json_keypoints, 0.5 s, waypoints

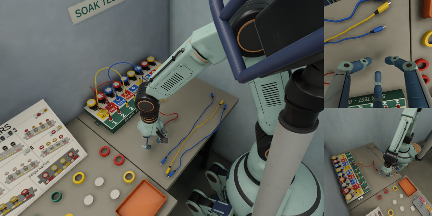R 334 178 54, 1 0 -100, 71 71 1, 36, tips 0 -25 147, 23 13 147, -23 13 147. Base. Camera -1 489 781, 43 -49 -76, -77 -64 -3
{"arm": {"points": [332.5, 177.1, 173.9, 313.7, 157.7, 53.7, 353.5, 197.4, 54.2], "thumb": [0.0, -24.9, 147.0], "index": [23.4, 13.2, 147.0], "middle": [-23.0, 13.2, 147.0]}, "base": [0.0, 0.0, 0.000]}

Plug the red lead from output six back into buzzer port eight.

{"arm": {"points": [334.3, 167.6, 177.6, 308.8, 158.0, 57.4, 361.1, 178.4, 57.8], "thumb": [0.0, -24.8, 147.0], "index": [23.3, 13.0, 147.1], "middle": [-22.8, 13.1, 147.0]}, "base": [0.1, 0.0, 0.000]}
